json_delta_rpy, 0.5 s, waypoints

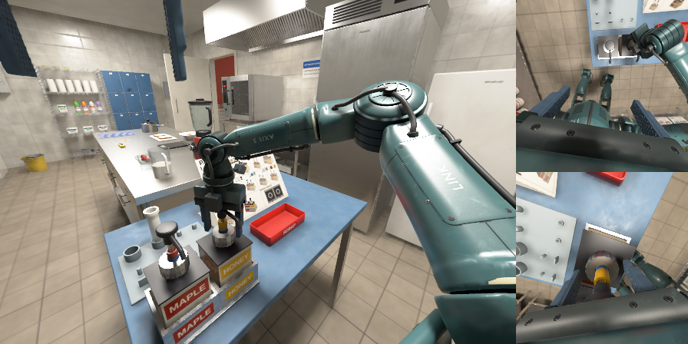R 493 -136 187, 0 0 -100, -67 -74 -1, 74. L 352 -8 523, 0 0 -100, 0 -100 0, 110. Base. Camera 112 -42 495, 83 -42 -38, -45 -89 0

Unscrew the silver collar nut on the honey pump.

{"right": {"position": {"x": -0.8, "y": 0.6, "z": -0.1}, "grip": 0.42}, "left": {"position": {"x": -0.1, "y": 0.0, "z": 0.0}}, "base": {"forward": 0.0, "left": 0.1, "turn_left": 0.0}}
